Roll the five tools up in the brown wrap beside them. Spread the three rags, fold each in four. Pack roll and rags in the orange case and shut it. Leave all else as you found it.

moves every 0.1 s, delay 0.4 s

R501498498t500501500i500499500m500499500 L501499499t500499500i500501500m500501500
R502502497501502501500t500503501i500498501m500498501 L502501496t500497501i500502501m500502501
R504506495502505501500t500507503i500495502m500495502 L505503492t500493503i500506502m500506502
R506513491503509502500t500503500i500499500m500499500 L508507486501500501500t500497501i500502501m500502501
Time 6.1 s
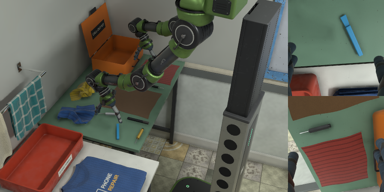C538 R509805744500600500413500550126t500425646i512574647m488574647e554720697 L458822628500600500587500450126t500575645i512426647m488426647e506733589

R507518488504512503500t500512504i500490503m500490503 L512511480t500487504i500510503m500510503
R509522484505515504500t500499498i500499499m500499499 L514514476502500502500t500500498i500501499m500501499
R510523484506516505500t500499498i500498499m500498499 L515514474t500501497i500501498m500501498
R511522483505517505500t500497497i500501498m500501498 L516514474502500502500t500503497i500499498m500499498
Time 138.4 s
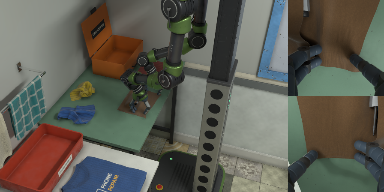C538 R519845714498600500406498535062t500460645i512539647m488539647e581750716 L500845666498600501594502465047t500532645i512468647m488468647e538750617

R498502500t500521496i500485497m500484497 L499502500t500485496i500512497m500512497
R498502501t500529492i500479495m500478495 Lt500477493i500517496m500518496
R498501501t500523493i500481496m500481496 L499501500t500480494i500516496m500516496
R498500501t500512497i500488498m500488498 L499500500t500491498i500509498m500509498
Rt500499502i500499501m500498501 Lt500500502i500503501m500503501
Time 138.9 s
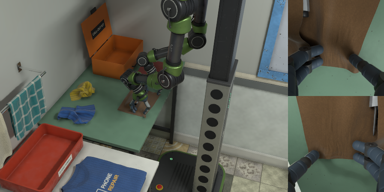C538 R519845714498600500406498535052t500465645i512534646m488535646e581750716 L500845666498600501594502465039t500529644i512472646m488472646e537750617

R499499500t500488506i500508504m500508504 L500500500t500503504i500500502m500499502
R499499500t500482506i500513504m500513504 L500500500t500506503i500497502m500497502
R498500500t500487505i500509503m500509503 L499500500t500509503i500493502m500493502
Rm500507502 L499500500t500511503i500491502m500491502
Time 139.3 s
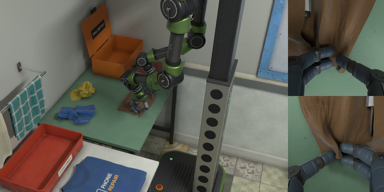C538 R518845715498600501406497535006t500491638i512514642m488514642e580750716 L499845667498600501594503465003t500509639i512488642m488488642e537750617

R499501500m500502501 L499500500t500508503i500494502m500493502
R499502500t500504499i500496499m500496499 Lt500507503m500495502
R499502500t500511497i500490498m500490498 L500501500
R499502501t500520493i500484495m500484495 Lt500496499i500505499m500505499
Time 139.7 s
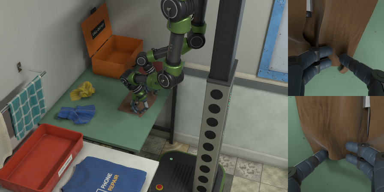C538 R517845715497600501406497535031t500477644i512525646m488524646e580750716 L498845667497600501594503465014t500515643i512484645m488484645e537750617

R499501501t500522491i500481494m500481494 L500502499t500488495i500511496m500512496
R499500501t500517493i500485495m500484495 Lt500479491i500517494m500518494
R498499500t500509497 L500501500t500480491i500516494m500517494
R499499500t500508498i500491498m500492498 L500500500t500487495i500512496
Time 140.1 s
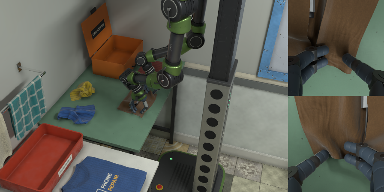C538 R517845715497600501406497535019t500483643i512519645m488519645e579750716 L498845667497600501594503465023t500519644i512480646m488479647e537750617

R499500500t500510496i500489497m500490497 L500499500t500495499i500506498m500506498
R499500500t500511495i500488496 L499499500t500498501i500504500m500504500
R498500501t500513494i500487495m500488495 Lt500497500i500505499
R498500501t500515493i500486494m500487494 L499500501t500495499i500506499m500506499
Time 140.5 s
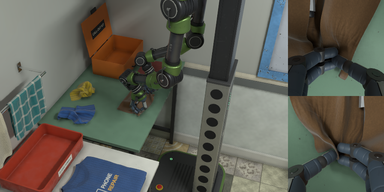C538 R516845715497600501406497535000t500493640i512511643m488509643e578750716 L498845667498600501594503465000t500501637i512495641m488495642e536750618

R498500501m500486494 L499500501t500492497i500509497m500508497
R498500501i500485494 L498500501t500488494i500512495m500512495
R498500501t500516492 Lt500487493i500513494m500513494
Rm500485494 L499500500t500487493i500513494
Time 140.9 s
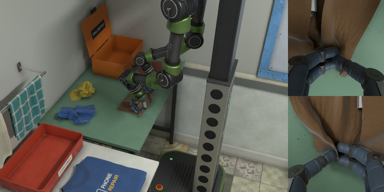C538 R515845716497600501406497535000t500493641i512510644m488509644e577750716 L497845667497600501594503465000t500502640i512495643m488495643e536750618

Ri500485493
Rm500485493 Lt500487493m500512494
Rt500517491i500484493m500485493 Li500513494m500513494
hold
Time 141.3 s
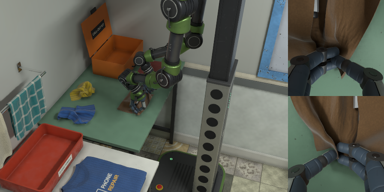C538 R514845716497600501406497535000t500493641i512510645m488509644e576750716 L496845667497600501594503465000t500500640i512497643m488497643e536750618

Li500514493
Lt500486492m500513493
hold
R501499499 L500498500
R500496500 L500496500500500501500
R500493500500500501500 L500493500
R500491500501500502500 L500491500501500502500
R500490500501500502500 L500489500
R499489500501500502500 L500489500501500502500
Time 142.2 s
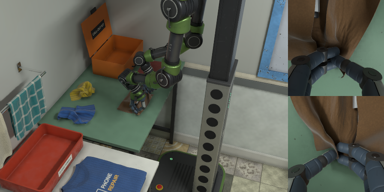C538 R514845716497600501406497535000t500493642i512510645m488509645e576750716 L496845668497600501594503465000t500500640i512497644m488497644e535750619

R499489500501500502500 L499489500501500502500
R499489500501500502500 L499490500
R499490500501500502500 L499490500500499502500
R499490500500500502500 L499490500500499502500
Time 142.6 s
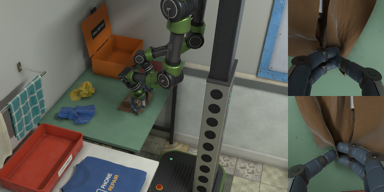C538 R514842716495600502406495535000t500493642i512510645m488509645e578750716 L496842668496600502594505465000t500500640i512497644m488497644e537750617

R499490500500500502500 L499489500501500503500
R499489501501500502500 L500490500
R499491501501500502500 L500491500501500502500
R500493500 L500493500
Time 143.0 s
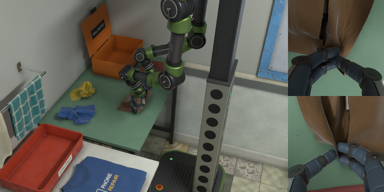C538 R513838716493600503406492534000t500493642i512510645m488509645e581750716 L495838668493600503594508466000t500500640i512497644m488497644e539750615

R500496500500500501500 L500496500500500501500
hold
hold
hold
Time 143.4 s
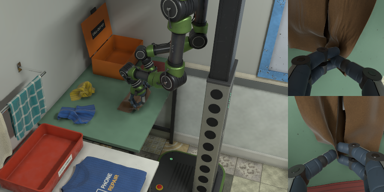C538 R512835717491600503407490534000t500493642i512510645m488509645e583750716 L495835668491599504593510466000t500500640i512497644m488497644e540750614

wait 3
R499499500 L499499500
R497498501 L497498501
R494497502501500501500 L493497502
R492497503 L491496503500500501500
R490497503 L490496503
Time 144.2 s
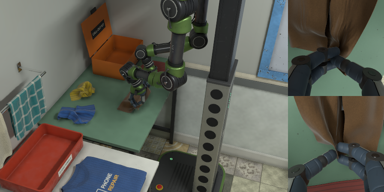C538 R512834717490599503407490534000t500493642i512510645m488509645e583750716 L494834668490599504593511466000t500500640i512498644m488497644e541750613

R490497504500500501500 L490497504501500501500
R489497504 L490498504501500501500
R489498504 L489499504
R489499503 L489500503
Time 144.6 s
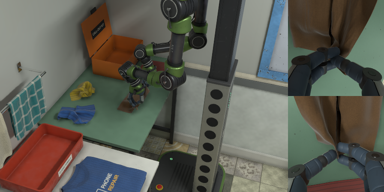C538 R510834717490599504407489534000t500493642i512510645m488509645e582750716 L492834669490599504593511466000t500500640i512498644m488497644e539750614

R490500503 L489500504
R489501503 L489500503
R489501504 L489500504
R489500504 L489500504
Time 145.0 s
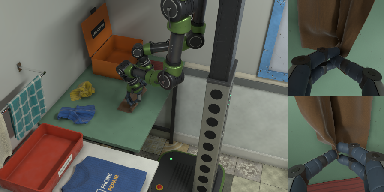C538 R506833719489599504407488534000t500493642i512510645m488509645e577750716 L488833671489599504593512466000t500500640i512498644m488497644e537750617

R489499504 L490499504
R490498504 L490498504500500501500
R490496504501500501500 L490496504
R490495503 L490496503
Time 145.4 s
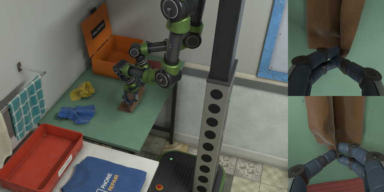C538 R502833720489599504407488534000t500493642i512510645m488509645e574750717 L484833672489599504593512466000t500500640i512498644m488497644e534750619

R491495503 L490495503
R490495503500500501500 L490495503500500501500
R490495504 L490495503
R490495504 L490495503
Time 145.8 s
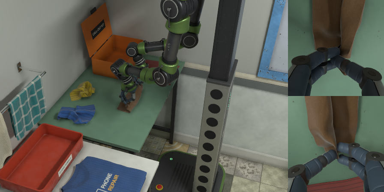C538 R498833722489599504407488534000t500493642i512510645m488509645e570750717 L480833674488599504593513466000t500500640i512498644m488497644e531749622

R491495503 L490495504
R492495503 L492495503
R493496502 L494496502
L497498501501500501500
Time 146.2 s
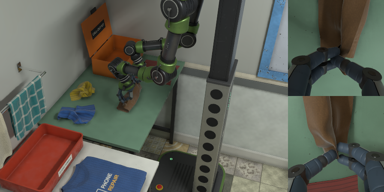C538 R494831723487599504407487534000t500493642i512510645m488509645e567749717 L476831675488599504593513466000t500500640i512498644m488497644e529749624

hold
hold
L501499499500500500500
hold
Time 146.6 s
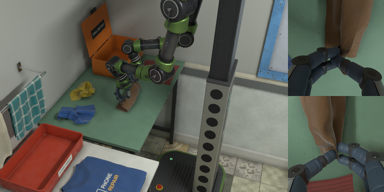C538 R491830725487599504407487534000t500493642i512510645m488509645e564749718 L473830676487599504593513466000t500500640i512498644m488497644e527748625

hold
R499499500500500501500 L499499501
R498499501 L497499501
R496498502 L494498502
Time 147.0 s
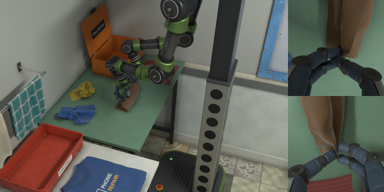C538 R491830725487599504407487534000t500493642i512510645m488509645e564749718 L473830676487599505593514466000t500500640i512498644m488497644e527748625

R494498502 L492497503
R493498502 L491497503500500501500
R492498503 L491497503
R492497503501500501500 L491497503
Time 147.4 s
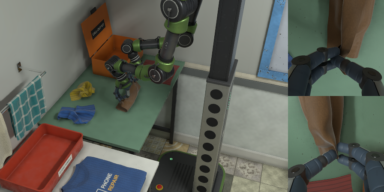C538 R490830725487599504407486534000t500493642i512510645m488509645e564749718 L472830676487599505593514466000t500500640i512498644m488497644e526748626

R493497503 L491497503
R493497502 L492497503
R493497502 L492498503
R493497502 L491497504
